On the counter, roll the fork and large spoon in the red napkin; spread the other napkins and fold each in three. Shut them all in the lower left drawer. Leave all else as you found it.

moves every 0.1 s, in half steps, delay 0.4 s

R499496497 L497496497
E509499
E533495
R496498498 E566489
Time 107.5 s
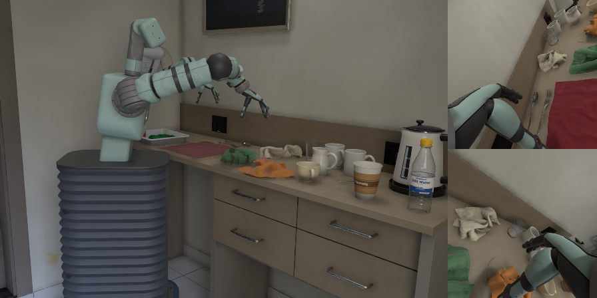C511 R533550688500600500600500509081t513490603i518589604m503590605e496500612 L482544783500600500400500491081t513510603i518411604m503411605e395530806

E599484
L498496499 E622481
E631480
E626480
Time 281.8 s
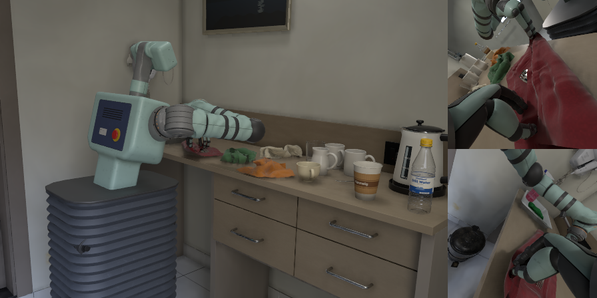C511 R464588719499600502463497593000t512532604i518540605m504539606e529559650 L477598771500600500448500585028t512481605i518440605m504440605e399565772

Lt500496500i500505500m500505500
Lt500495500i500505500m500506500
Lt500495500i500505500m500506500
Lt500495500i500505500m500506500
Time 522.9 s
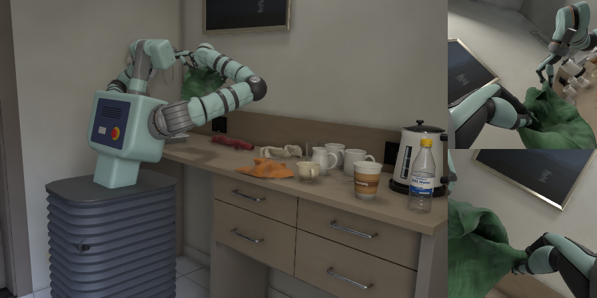C511 R501511727515582555567451556000t512534606i517541605m505540607e528518643 L467504751557582493419558511000t511466605i515456606m503457605e370529773

hold
hold
hold
hold
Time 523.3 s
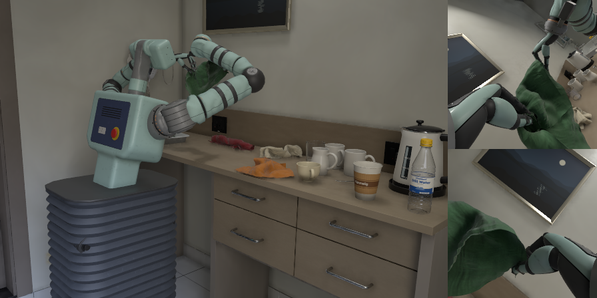C511 R503502723529581551560443556000t512534606i517541605m505540607e526511641 L465506753557582498418557504000t511466605i515456606m503457605e366529772

hold
L500498494
hold
hold
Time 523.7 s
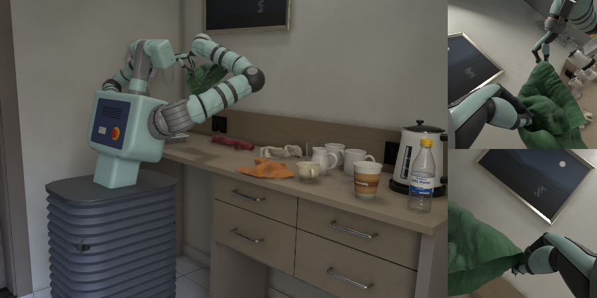C511 R503501723529581551560443556000t512534606i517541605m505540607e526511641 L465507753557582498418557503000t511466605i515456606m503457605e365529772

hold
hold
hold
Lt503484494i501511496m501503498
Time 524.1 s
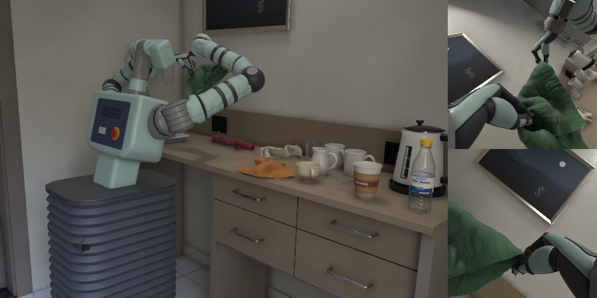C511 R503501723529581551560443556000t512534606i517541605m505540607e526511641 L465507753557582498418557503000t511466605i515456606m503457605e365529772

Lt502500499i502496500m500490501
Lt502521500i502480501m500479501
Lt501528500i502471500m500471500
Lt501528499i501475499
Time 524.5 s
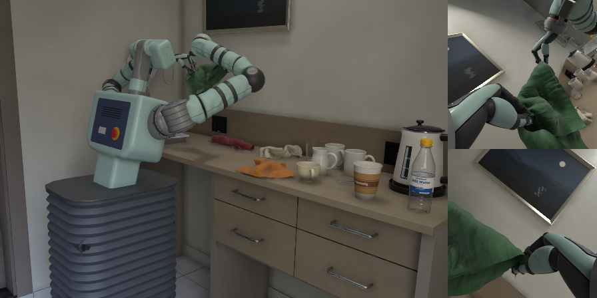C511 R503501723529581551560443556000t512534606i517541605m505540607e526511641 L465507753557582498418557503000t511466605i515456606m503457605e366529772

Lt500516499i500485498m500486499
hold
hold
hold
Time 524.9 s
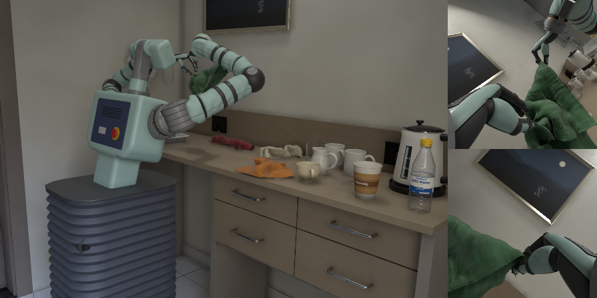C511 R503501723529581551560443556000t512534606i517541605m505540607e526511641 L465507753557582498418557503037t513485606i518435607m503435606e366529772

hold
hold
hold
hold
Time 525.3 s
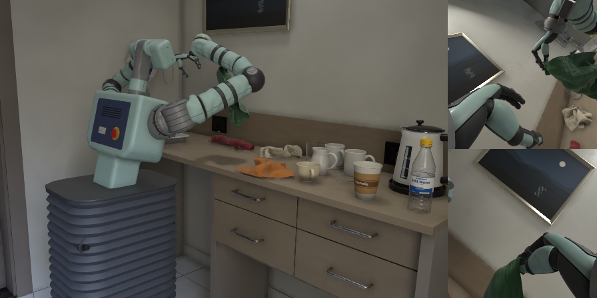C511 R503501723529581551560443556000t512534606i517541605m505540607e526511641 L465507753557582498418557503057t513495605i517426605m503426605e366529772

hold
hold
hold
hold
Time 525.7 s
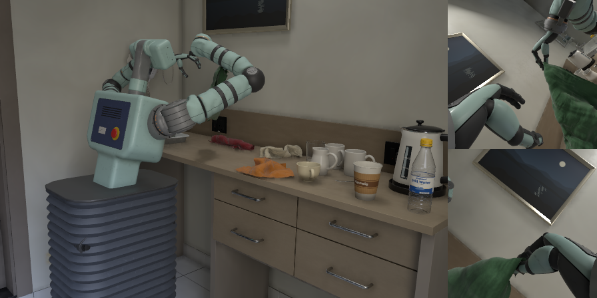C511 R503501723529581551560443556000t512534606i517541605m505540607e526511641 L465507753557582498418557503057t513496605i517426605m503426605e366529772

hold
hold
hold
hold
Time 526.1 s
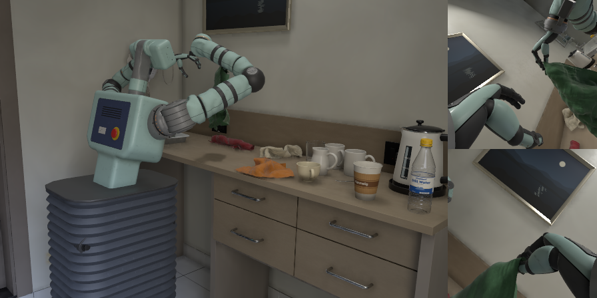C511 R503501723529581551560443556000t512534606i517541605m505540607e526511641 L465507753557582498418557503057t513496605i517426605m503426605e366529772

hold
hold
hold
hold
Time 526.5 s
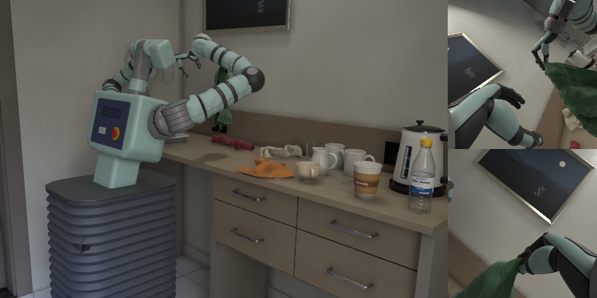C511 R503501723529581551560443556000t512534606i517541605m505540607e526511641 L465507753557582498418557503057t513496605i517426605m503426605e366529772

hold
hold
hold
hold
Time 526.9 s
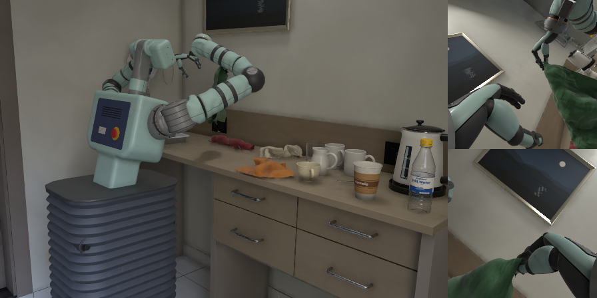C511 R503501723529581551560443556000t512534606i517541605m505540607e526511641 L465507753557582498418557503057t513496605i517426605m503426605e366529772

hold
hold
hold
hold
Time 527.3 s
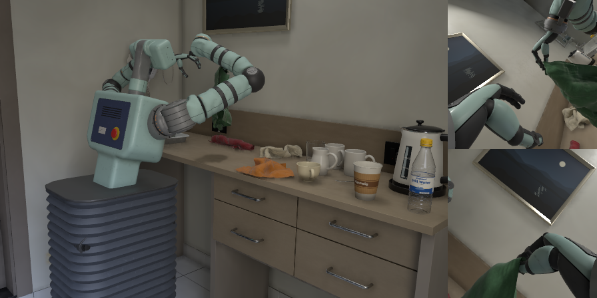C511 R503501723529581551560443556000t512534606i517541605m505540607e526511641 L465507753557582498418557503057t513496605i517426605m503426605e366529772

hold
hold
hold
hold
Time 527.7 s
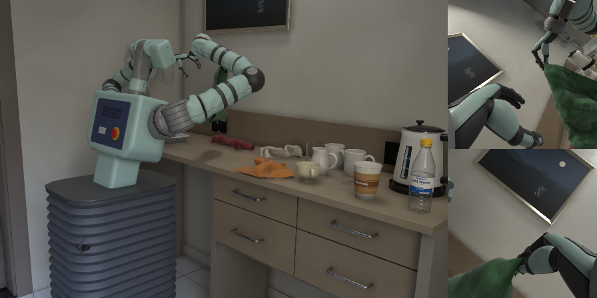C511 R503501723529581551560443556000t512534606i517541605m505540607e526511641 L465507753557582498418557503057t513496605i517426605m503426605e366529772

hold
hold
hold
hold
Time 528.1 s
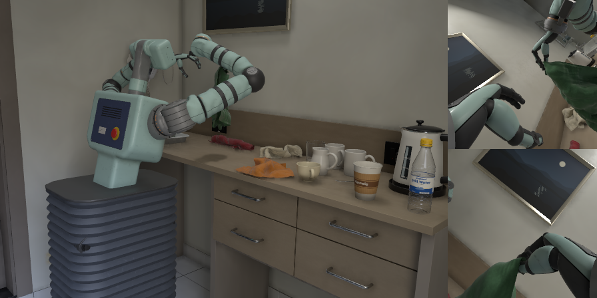C511 R503501723529581551560443556000t512534606i517541605m505540607e526511641 L465507753557582498418557503057t513496605i517426605m503426605e366529772

hold
hold
hold
hold
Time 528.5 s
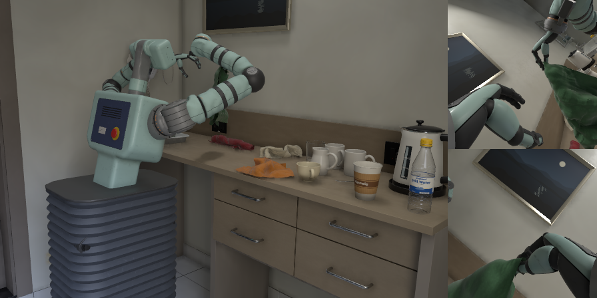C511 R503501723529581551560443556000t512534606i517541605m505540607e526511641 L465507753557582498418557503057t513496605i517426605m503426605e366529772

hold
hold
hold
hold
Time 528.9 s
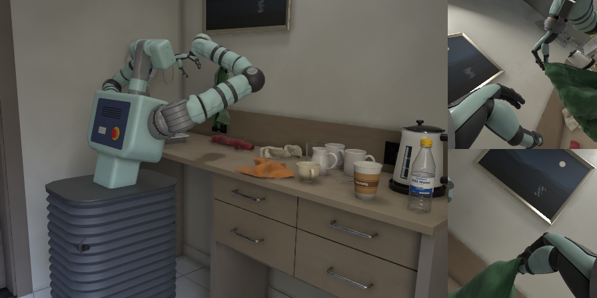C511 R503501723529581551560443556000t512534606i517541605m505540607e526511641 L465507753557582498418557503057t513496605i517426605m503426605e366529772

hold
hold
hold
hold
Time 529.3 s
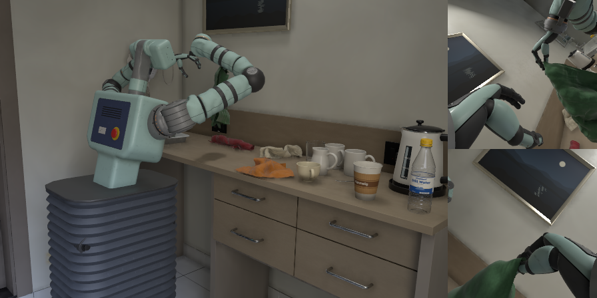C511 R503501723529581551560443556000t512534606i517541605m505540607e526511641 L465507753557582498418557503057t513496605i517426605m503426605e366529772

hold
hold
hold
hold
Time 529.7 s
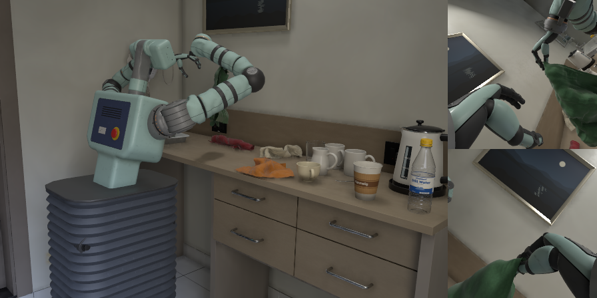C511 R503501723529581551560443556000t512534606i517541605m505540607e526511641 L465507753557582498418557503057t513496605i517426605m503426605e366529772

hold
hold
hold
hold
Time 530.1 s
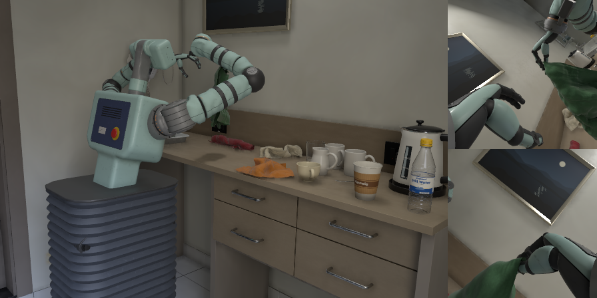C511 R503501723529581551560443556000t512534606i517541605m505540607e526511641 L465507753557582498418557503057t513496605i517426605m503426605e366529772

hold
hold
hold
hold
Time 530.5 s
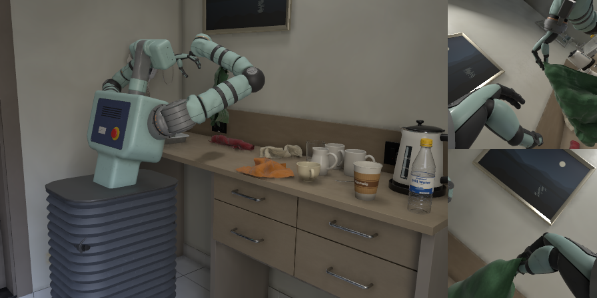C511 R503501723529581551560443556000t512534606i517541605m505540607e526511641 L465507753557582498418557503057t513496605i517426605m503426605e366529772

hold
hold
hold
hold
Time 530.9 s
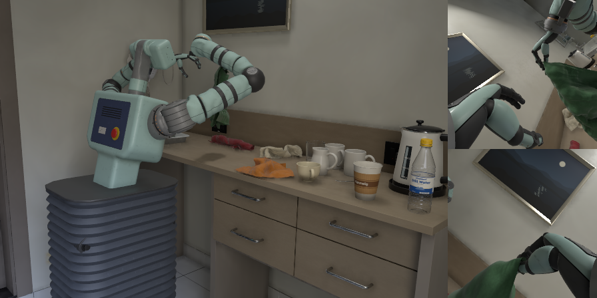C511 R503501723529581551560443556000t512534606i517541605m505540607e526511641 L465507753557582498418557503057t513496605i517426605m503426605e366529772

hold
hold
hold
hold
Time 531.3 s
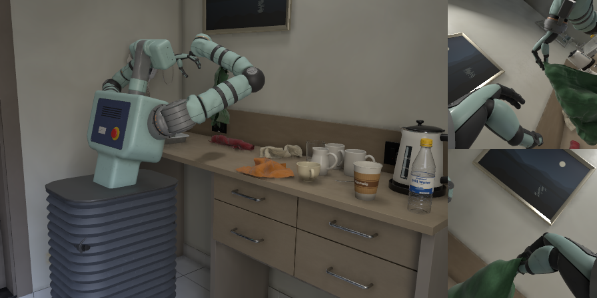C511 R503501723529581551560443556000t512534606i517541605m505540607e526511641 L465507753557582498418557503057t513496605i517426605m503426605e366529772

hold
hold
hold
hold
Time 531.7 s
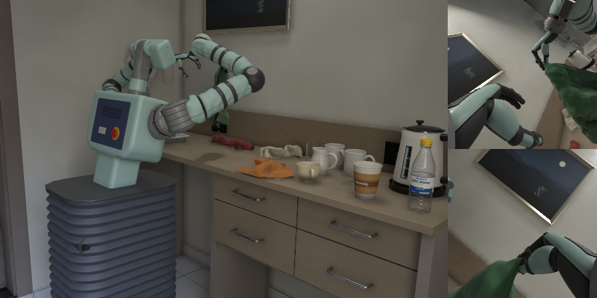C511 R503501723529581551560443556000t512534606i517541605m505540607e526511641 L465507753557582498418557503057t513496605i517426605m503426605e366529772

hold
hold
hold
hold
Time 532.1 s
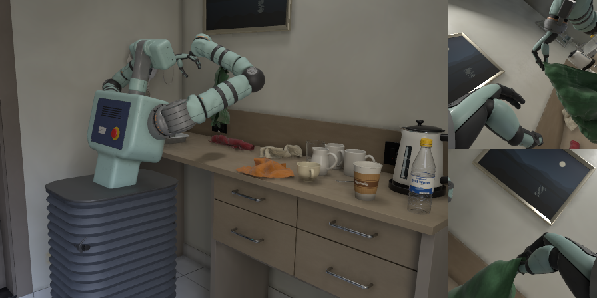C511 R503501723529581551560443556000t512534606i517541605m505540607e526511641 L465507753557582498418557503057t513496605i517426605m503426605e366529772

hold
hold
hold
hold
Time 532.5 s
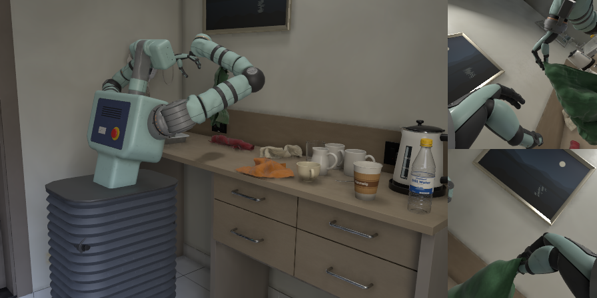C511 R503501723529581551560443556000t512534606i517541605m505540607e526511641 L465507753557582498418557503057t513496605i517426605m503426605e366529772

hold
hold
hold
hold
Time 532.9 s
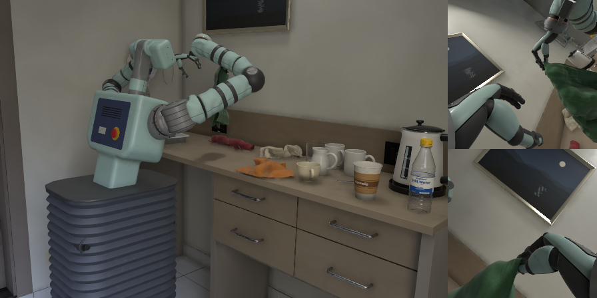C511 R503501723529581551560443556000t512534606i517541605m505540607e526511641 L465507753557582498418557503057t513496605i517426605m503426605e366529772

hold
hold
hold
hold
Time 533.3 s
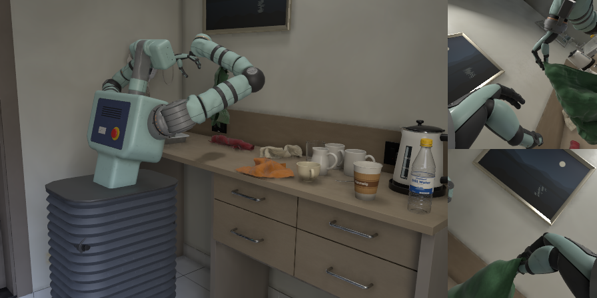C511 R503501723529581551560443556000t512534606i517541605m505540607e526511641 L465507753557582498418557503057t513496605i517426605m503426605e366529772

hold
hold
hold
hold
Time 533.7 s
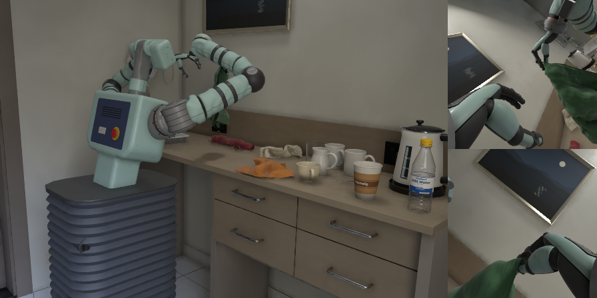C511 R503501723529581551560443556000t512534606i517541605m505540607e526511641 L465507753557582498418557503057t513496605i517426605m503426605e366529772

hold
hold
hold
L499498496503500500500t500498500i500503500m500502500
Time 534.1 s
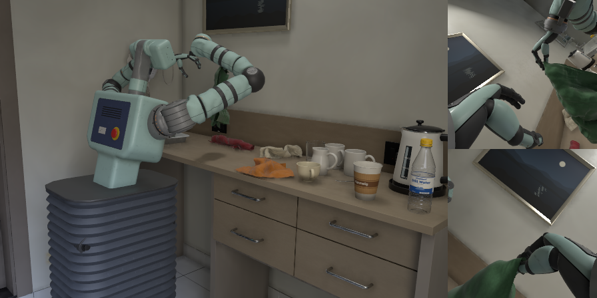C511 R503501723529581551560443556000t512534606i517541605m505540607e526511641 L465507753557582498418557503057t513496605i517426605m503426605e366529772

L498502494506502500500i500502500m500501500
R499498498 L495508491510504502500t500492500i500505500m500503500
R498498501 L494514490513506502500t500499500i500501500m500501500
R501498504 L491520487518508503500t500494500i500505500m500503500
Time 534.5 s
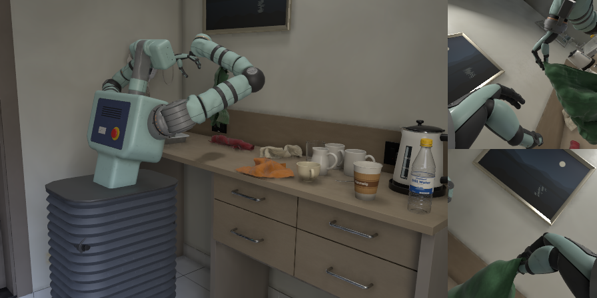C511 R503501723529581551560443556000t512534606i517541605m505540607e526511641 L465507753557582498418557503057t513496605i517426605m503426605e366529772

R501500507 L490524485521510503500t500501500i501500500m500501500
R499502508 L490526485522510504500m500501500
R499502514 L490524485522510504500i500498500
R500502518 L490524485522510504500
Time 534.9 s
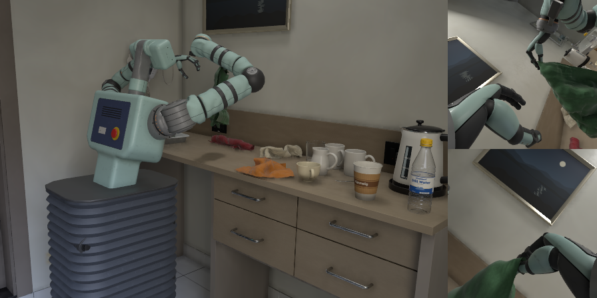C511 R503502724529581551560443556000t512534606i517541605m505540607e526511642 L464510751556583503418556511050t513491605i517430605m503428605e364530771

R500504521 L488526486522510504500
R500506524 L488526486522510504500
R499504527502500499500 L490526485522510504500
R499504530 L490526485522510504500
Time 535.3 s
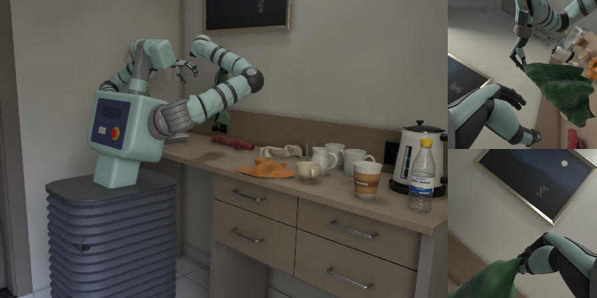C511 R503502726529581551560443556000t512534606i517541605m505540607e526512643 L462515749555583512418551524049t513491605i518430605m503429605e362531771

R501506531 L490526485522510504500
R501508531 L496524483522510504500
R501506531 L503524479521510506500
R502506530 L513522473522510504500
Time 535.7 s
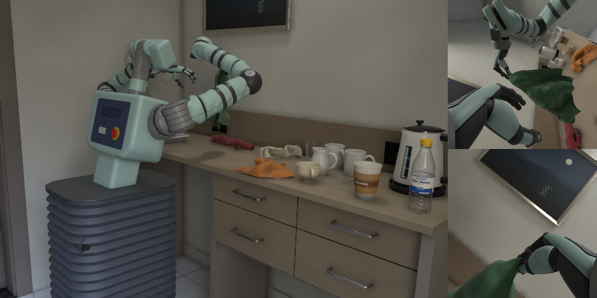C511 R504504734529581551560443556000t512534606i517541605m505540607e524514649 L459523747553581524419542540050t513492605i518429605m503429605e359533771

R501506528 L525518468521510503500
R500506524 L535516461521510503500
R500504521 L543516458522510504500
R500502518 L549514455522510504500
